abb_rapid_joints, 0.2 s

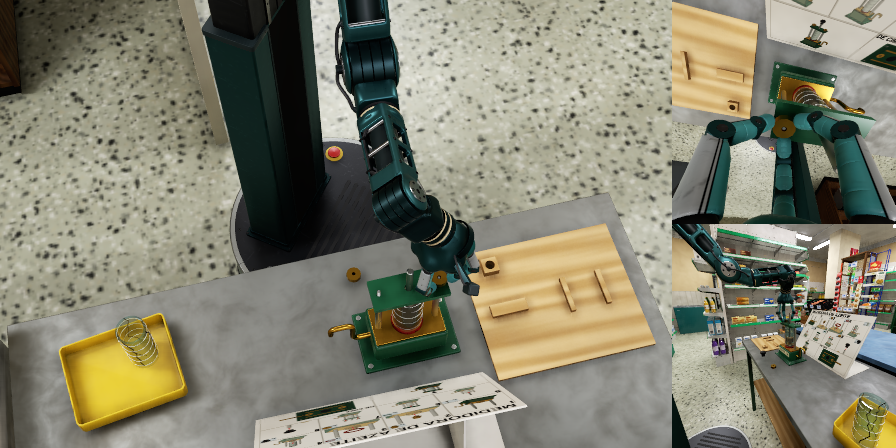R joints 56 33 66 38 -88 106, 411 -374 224, 0 0 -100, -94 -34 0, 25, tips 0 -21 152, 19 11 152, -16 9 151. Torso joints 841. Base. Camera 599 -1050 1668, -23 42 -88, 90 42 -4
MoveAbsJ [56.3,32.8,66.4,38.4,-88.4,106.2], vmax, fine, tool0;
g_MoveTo 25.0;
Set_thumb [0.0,-21.2,151.6];
Set_index [19.2,11.1,151.7];
Set_middle [-16.4,9.5,151.1];
Set_torso [841.4];
Set_base [0.0,0.0,0.0];

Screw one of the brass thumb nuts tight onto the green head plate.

MoveAbsJ [56.3,40.6,52.0,39.2,-101.0,80.4], vmax, fine, tool0;
g_MoveTo 23.2;
Set_thumb [0.0,-19.5,151.0];
Set_index [18.7,10.2,151.3];
Set_middle [-16.9,9.2,151.1];
